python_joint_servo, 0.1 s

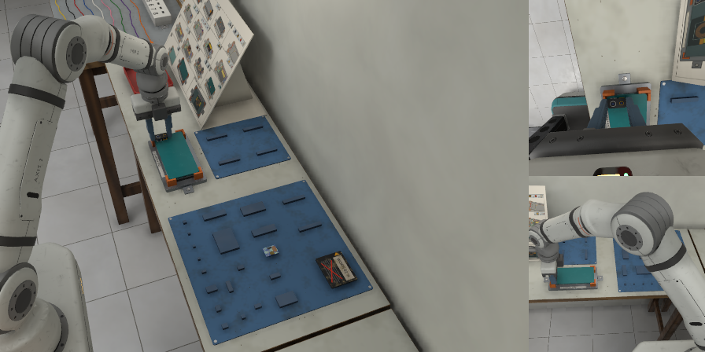R joints -53 42 88 0 50 -39, 424 483 44, 0 0 -100, 100 3 0, 33. Torso joints 440. Camera 291 -598 965, 26 66 -71, 94 -35 2
arm.servo_j([-0.925, 0.740, 1.530, 0.002, 0.875, -0.679])
arm.gripper.move(0.033)
torso.move(0.440)

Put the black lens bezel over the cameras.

arm.servo_j([-0.925, 0.743, 1.529, 0.002, 0.874, -0.679])
arm.gripper.move(0.029)
